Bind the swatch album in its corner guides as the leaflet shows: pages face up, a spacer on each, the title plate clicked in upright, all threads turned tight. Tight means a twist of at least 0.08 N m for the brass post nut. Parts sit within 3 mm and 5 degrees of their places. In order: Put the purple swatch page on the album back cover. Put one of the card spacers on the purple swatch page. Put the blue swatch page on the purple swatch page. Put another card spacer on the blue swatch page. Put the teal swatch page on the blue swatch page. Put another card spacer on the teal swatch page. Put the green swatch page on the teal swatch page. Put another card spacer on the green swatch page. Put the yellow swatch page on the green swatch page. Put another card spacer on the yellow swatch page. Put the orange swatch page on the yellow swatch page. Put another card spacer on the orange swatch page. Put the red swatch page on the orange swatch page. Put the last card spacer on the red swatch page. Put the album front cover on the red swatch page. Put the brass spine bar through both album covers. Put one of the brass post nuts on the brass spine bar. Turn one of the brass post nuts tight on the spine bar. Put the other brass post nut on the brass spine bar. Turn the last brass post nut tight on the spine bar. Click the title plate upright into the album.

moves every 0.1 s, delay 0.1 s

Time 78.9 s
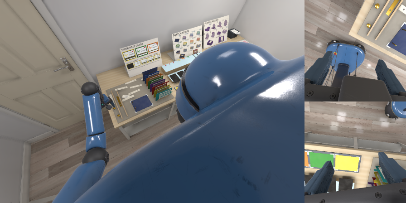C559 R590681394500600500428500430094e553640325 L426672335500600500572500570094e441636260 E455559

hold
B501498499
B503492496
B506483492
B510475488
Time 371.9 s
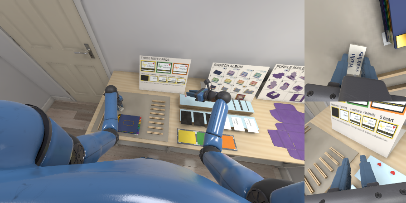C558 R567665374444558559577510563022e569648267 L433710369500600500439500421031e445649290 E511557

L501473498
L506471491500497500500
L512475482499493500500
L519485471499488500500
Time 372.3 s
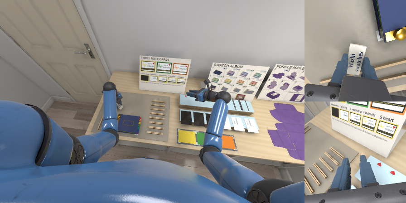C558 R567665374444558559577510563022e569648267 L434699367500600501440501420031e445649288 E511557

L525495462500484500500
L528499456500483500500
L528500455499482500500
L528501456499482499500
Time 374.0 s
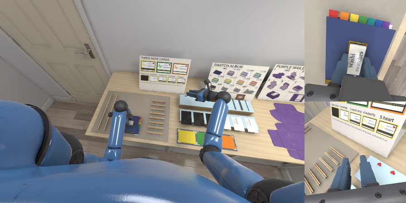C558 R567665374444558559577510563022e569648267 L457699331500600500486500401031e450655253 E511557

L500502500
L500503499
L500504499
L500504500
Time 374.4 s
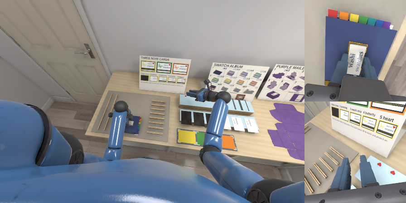C558 R567665374444558559577510563022e569648267 L457700331500600500486500401031e450655253 E511557

L500505500
L500507500
L500508500
L500510500499500500500
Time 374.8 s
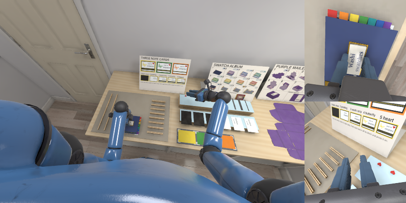C557 R567665374444558559577509563022e569648268 L457701332500600501486501401031e449655254 E511557

L499511500
L499511500
hold
L500509500
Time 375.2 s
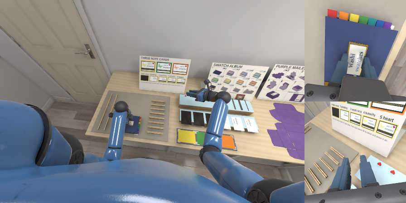C557 R566665374444558559577509563022e569648268 L456701332500600500486500401031e449655254 E511557

L500507500
L500504500
L500502500
L500500500
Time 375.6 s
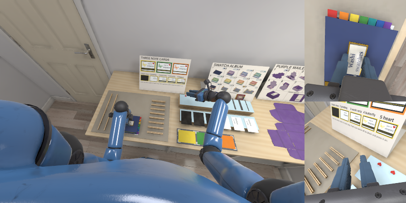C557 R567665374444558559577510563022e569648267 L457701332500600500486500401031e450655253 E511557

L500498500
hold
hold
hold
hold
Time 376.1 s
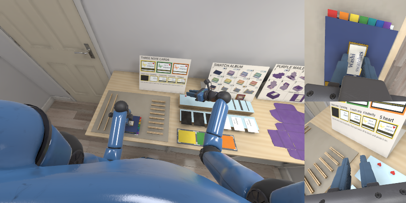C558 R567665374444558559577510563022e569648267 L457701331500600500486500401031e450655253 E511557

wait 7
L500500499
L500500499500500500519
hold
L500500500
hold
L499499500
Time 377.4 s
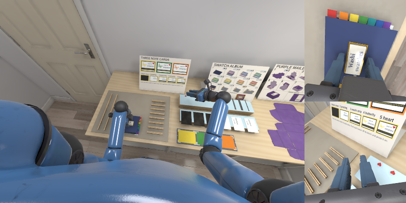C558 R567665374444558559577510563022e569648267 L457701331500600500486500401050e450655253 E511557

L499495500
L497490502
L488486508
L479484515
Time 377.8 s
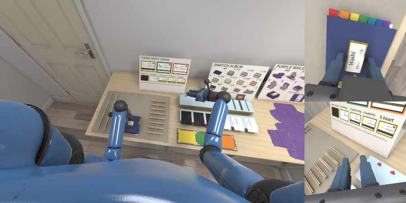C558 R567665374444558559577510563022e569648267 L456699332500600500486500401050e450655254 E511557

L468487522
L460491528
L457492530
L457492530
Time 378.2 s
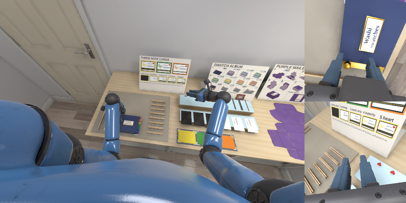C558 R567665374444558559577510563022e569648267 L443693341500600500486500401050e449655265 E511557

L458491530
L460491528
L467493523
L476496516
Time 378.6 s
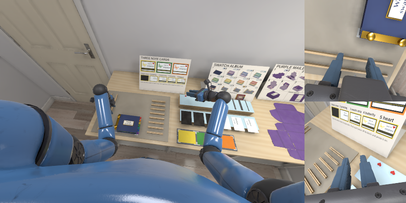C558 R567665374444558559577510563022e569648267 L422689356501600499486499401050e442651283 E511557

L487498509
L496499503
hold
hold
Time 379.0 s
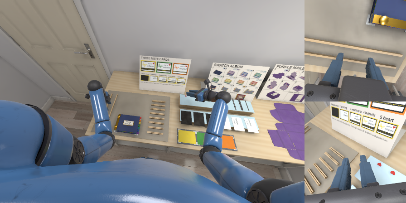C558 R567665374444558559577510563022e569648267 L418688359500600499486499401050e441650286 E511557

hold
hold
hold
hold
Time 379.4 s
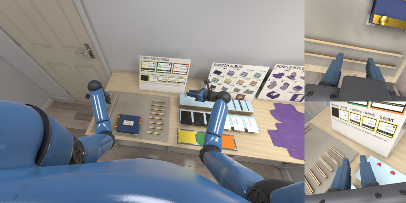C558 R567665374444558559577510563022e569648267 L418688359500600500486500401050e441650286 E511557

hold
hold
hold
hold
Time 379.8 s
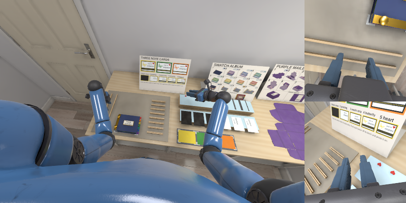C558 R567665374444558559577510563022e569648267 L418688359500600500486500401050e441650286 E511557

hold
hold
hold
hold
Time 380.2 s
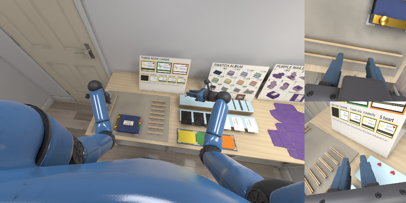C558 R567665374444558559577510563022e569648267 L418688359500600500486500401050e441650286 E511557

done
